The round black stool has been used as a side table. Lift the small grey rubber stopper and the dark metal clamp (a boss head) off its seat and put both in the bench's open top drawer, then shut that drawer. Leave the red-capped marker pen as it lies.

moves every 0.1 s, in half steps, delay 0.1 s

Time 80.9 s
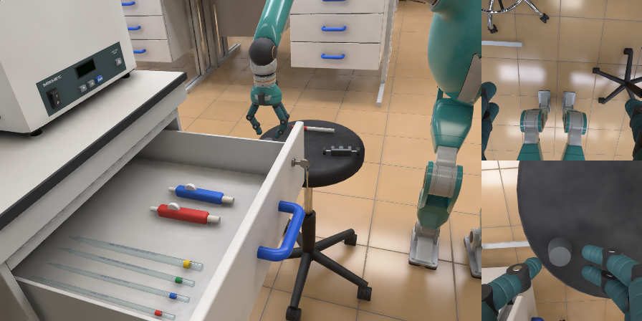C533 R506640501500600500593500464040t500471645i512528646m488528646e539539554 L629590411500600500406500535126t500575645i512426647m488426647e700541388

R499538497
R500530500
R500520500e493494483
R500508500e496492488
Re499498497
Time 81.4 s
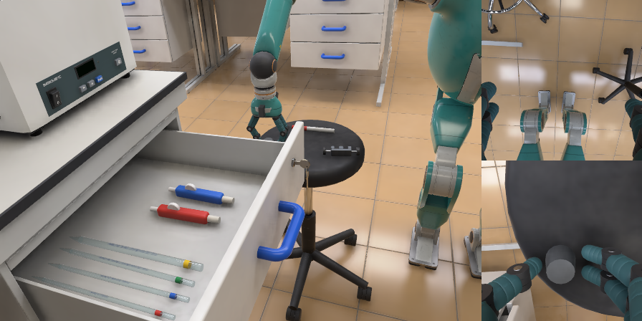C533 R506647501500600500593500464040t500471645i512528646m488528646e537540549 L629590411500600500406500535126t500575645i512426647m488426647e700541388

hold
hold
Rt500501500
Rt500505500i500495500m500495500
hold
Rt500505500
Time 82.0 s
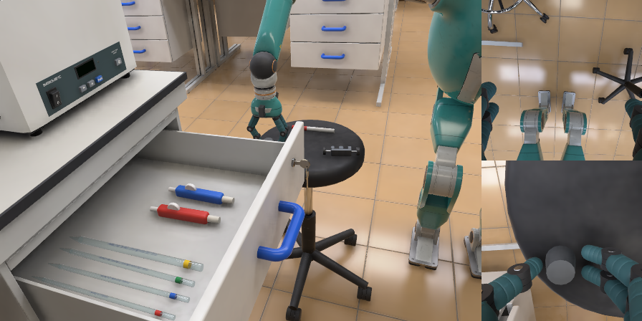C533 R506647501500600500593500464035t500474645i512526646m488526646e537539549 L629590411500600500406500535126t500575645i512426647m488426647e700541388

Rt500505500i500495500m500495500
Rt500505500
Rt500505500i500496500m500496500
Rt500500499i500495500m500501500
Rt500499500
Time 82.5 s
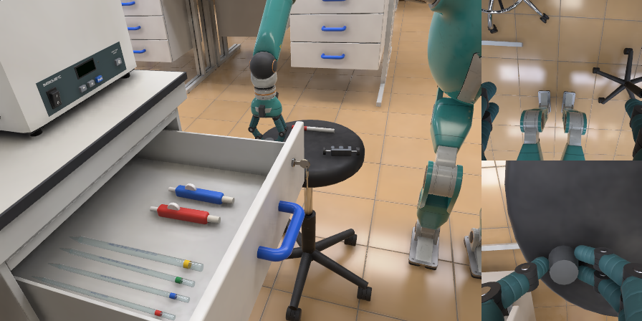C533 R506647501500600500593500464025t500479646i512521646m488522647e537539549 L629590411500600500406500535126t500575645i512426647m488426647e700541388

Rt500506498i500498499m500496499
Rt500513496i500495498m500491498
Rt500512496m500492498
Rt500508497m500494498
R501484498t500509497i500493498m500492498
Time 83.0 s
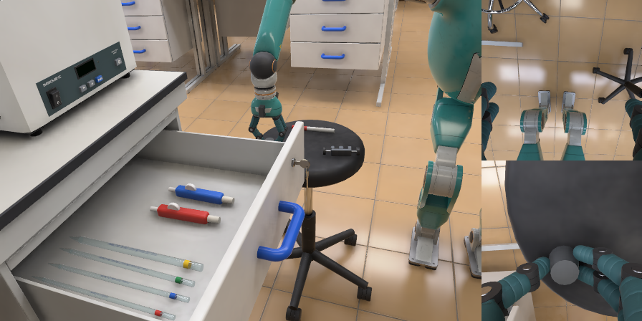C533 R506647501500600500593500464022t500481645i512520646m488521646e537539549 L629590411500600500406500535126t500575645i512426647m488426647e700541388

R500458494t500511496i500492497m500491497
R498434482
R495418466i500491497
R493410453t500513496i500490497m500490497
R492408444t500514495i500489497m500488497
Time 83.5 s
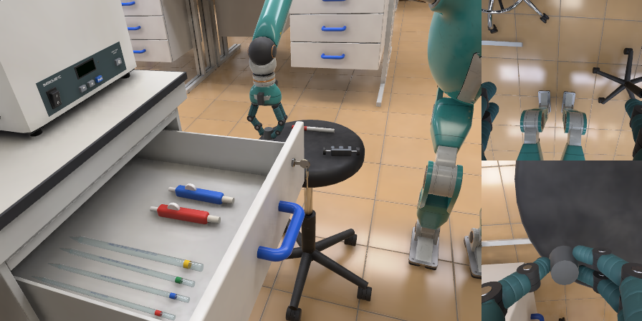C533 R506634497500600500593500464021t500481645i512519646m488520646e539538553 L629590411500600500406500535126t500575645i512426647m488426647e700541388

R492410438t500515494i500489496m500488496
R488414432
R482424426502500501500m500488496
R477434415i500489496
R473446410
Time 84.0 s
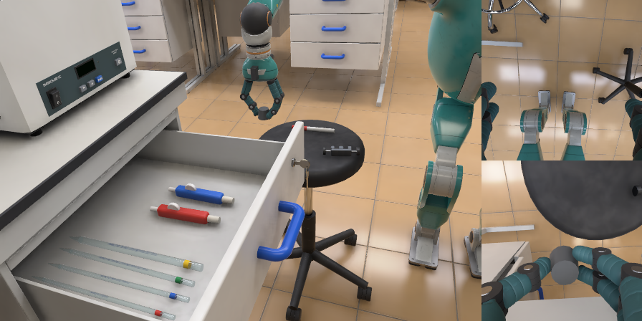C533 R503610479500600500593500464020t500482645i512519646m488520646e536535545 L629590411500600500406500535126t500575645i512426647m488426647e700541388

R468458404
R463472402
R458484398
R457502400e507492367
R459520405
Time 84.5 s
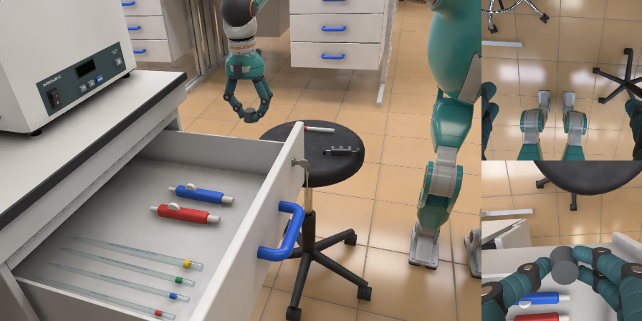C533 R494600453500600500593500464020t500482645i512519646m488520646e533528516 L629590411500600500406500535126t500575645i512426647m488426647e700541388

R470554430
R486584461
R495598490499502502500
R497594501e508530471
R499580504
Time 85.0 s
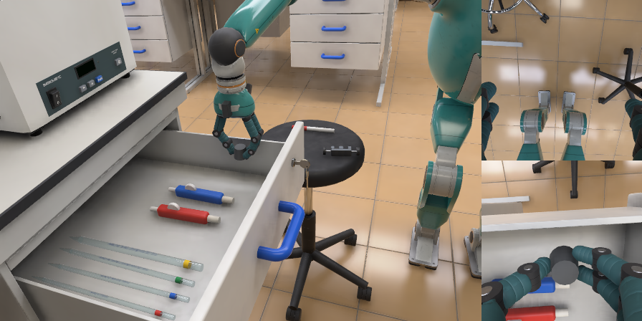C533 R489616437501600500593499464020t500482645i512519646m488520646e536536490 L629590411500600500406500535126t500575645i512426647m488426647e700541388

R499564502
R501548503
R499528502
R500512500
hold
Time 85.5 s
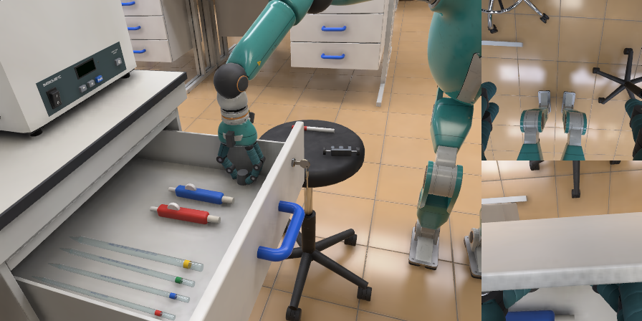C533 R489632437500600500593499464020t500482645i512519646m488520646e538544485 L629590411500600500406500535126t500575645i512426647m488426647e700541388

R500500500
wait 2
R500502500
R500504500
R500506500
R500500500
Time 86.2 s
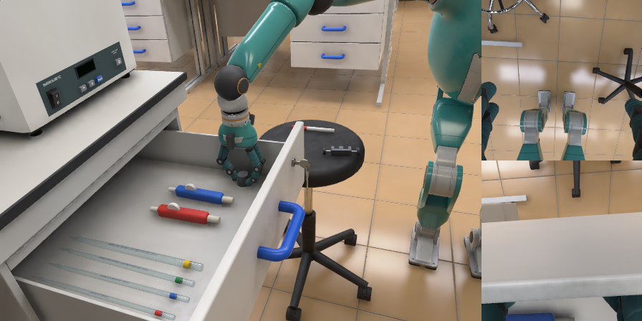C533 R489633437500600499593500464020t500482645i512519646m488520646e538544485 L629590411500600500406500535126t500575645i512426647m488426647e700541388

hold
hold
hold
hold
hold
Rt500511496i500491497m500490497
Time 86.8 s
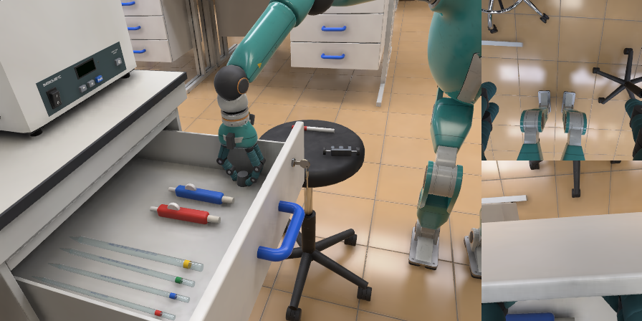C533 R489633437500600500593500464020t500482645i512518646m488520646e538544485 L629590411500600500406500535126t500575645i512426647m488426647e700541388

Rt500504499i500497499m500496499
Rt500499500i500501500m500501500
Rt500498500i500502500m500502500
Rt500497500i500503500m500503500
Rt500497500i500504500m500504500
Rt500494500i500506500m500506500
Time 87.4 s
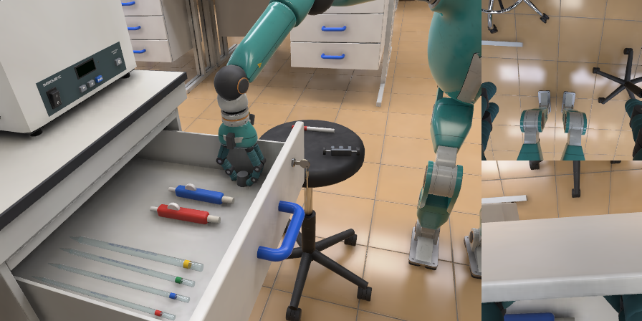C533 R489633437500600500593500464026t500479645i512521646m488522646e538544485 L629590411500600500406500535126t500575645i512426647m488426647e700541388

Rm500504500
Rm500502500
hold
R500498500
R500478500
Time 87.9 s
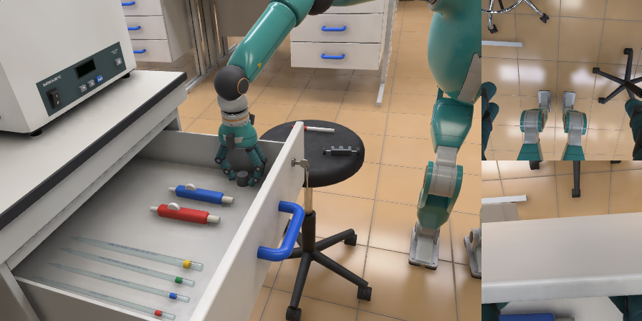C533 R489633437500600500593500464037t500473645i512527646m488527646e538544485 L629590411500600500406500535126t500575645i512426647m488426647e700541388

R501454498
R505436493498490499500
R506428489497478501500
R507426487496470501500
R509428486494466500500
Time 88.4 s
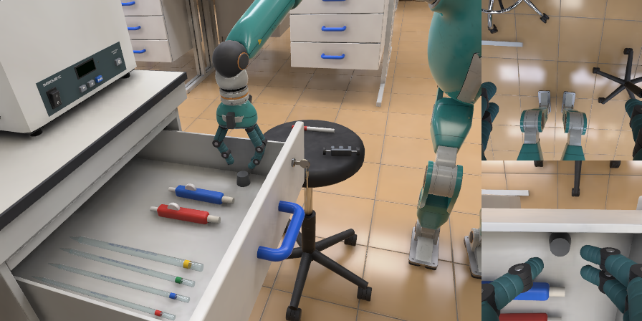C533 R489618435499600498597500474037t500473645i512527646m488527646e537536489 L629590411500600500406500535126t500575645i512426647m488426647e700541388

R520434497492466499500
R533442514494464498500
R543458534494464498500
R549476547492464497500
R553490555492464499500
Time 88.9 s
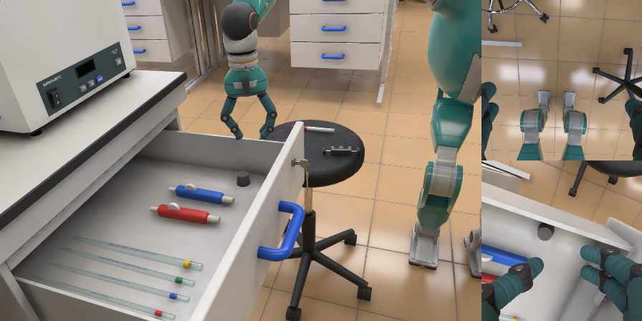C533 R497602439502600492600499507037t500473645i512527646m488527646e535527504 L629590411500600500406500535126t500575645i512426647m488426647e700541388

R554498557494464500500
R551504559494464500500
R549508560492464497500e503530588
R548512562492464497500
R549514560494464498500
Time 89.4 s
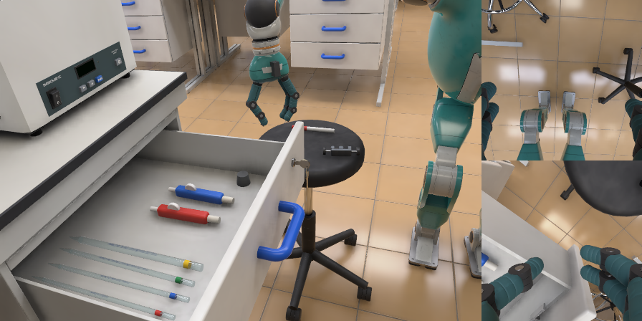C533 R511603455505599486592500540037t500473645i512527646m488527646e533533531 L629590411500600500406500535126t500575645i512426647m488426647e700541388

R550514556494464500500
R548518555494464500500
R550522556494466498500
R552524552494466498500
R551528548494464500500
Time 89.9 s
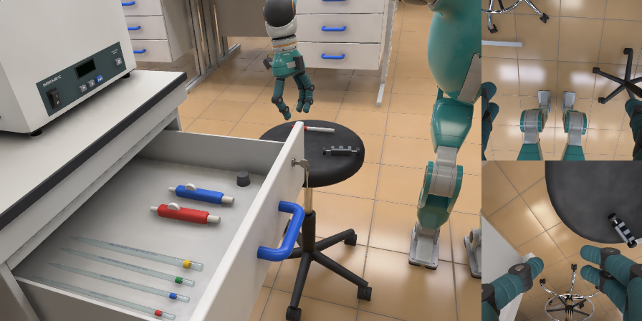C533 R524608471511598483573503568037t500473645i512527646m488527646e537541551 L629590411500600500406500535126t500575645i512426647m488426647e700541388

R552534546494464500500
R552540540492464499500
R552546533492464497500
R549550528494464498500e514510520
R547552523494464500500e511506517
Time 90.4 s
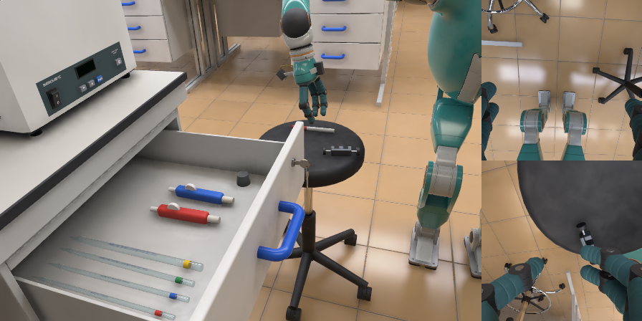C533 R538619482517597482546508588037t500473645i512527646m488527646e544548564 L629590411500600500406500535126t500575645i512426647m488426647e700541388

R546554520492466499500
R543552517494470500500
R535550510496478501500
R527544503
R515526501
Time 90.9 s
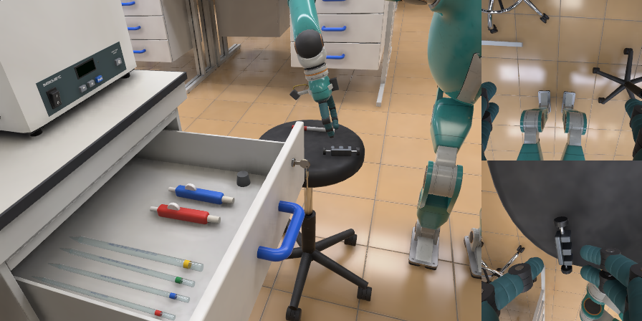C533 R550635486522596482521513597037t500473645i512527646m488527646e546551566 L629590411500600500406500535126t500575645i512426647m488426647e700541388

R504508501500500500500
hold
hold
R503516497
R506532494498498499500
R508540490
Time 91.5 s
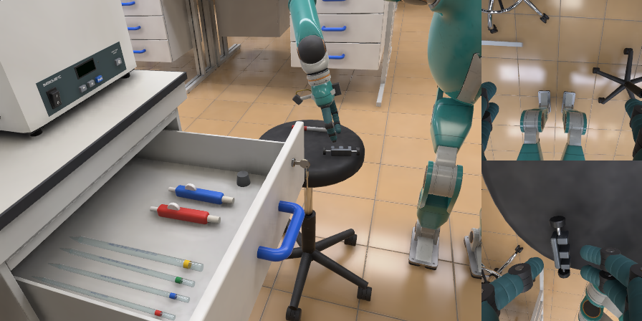C533 R551637486522596483521513597037t500473645i512527646m488527646e545551565 L629590411500600500406500535126t500575645i512426647m488426647e700541388

R508540490501498498500e481508474
R507534492501498498500e485504476 Le500500500
R504528495e491506484
R503516497
Ri500500501
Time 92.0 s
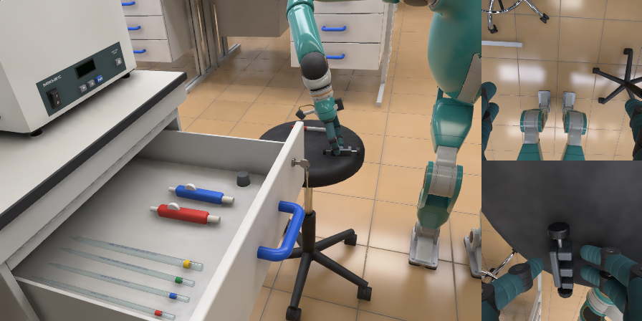C533 R552647484523596483519513597037t500473645i512526646m488527646e542554560 L629590411499600500406500535126t500575645i512426647m488426647e700541388

Ri500502502
Ri500503502
Rt500504500i500499502m500496500
Rt500505500i500498501
Rt500505500i500498501m500496500
Rt500505500i500497501m500496500
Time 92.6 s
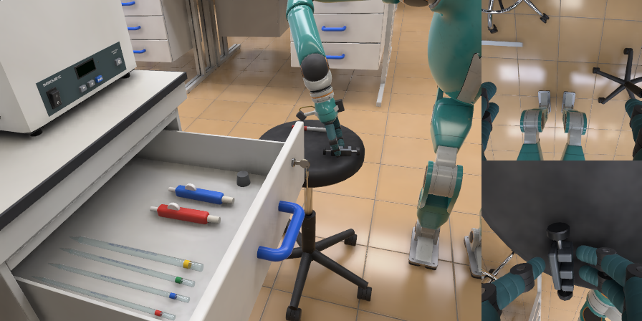C533 R552647484523596483519513597030t500475645i512521645m488524646e541554559 L629590411500600500406500535126t500575645i512426647m488426647e700541388

Rt500505500i500498501m500496500
Rt500505500i500498501m500496500
Rt500500499i500503501m500496500
Rt500499500m500496500
Rm500496500
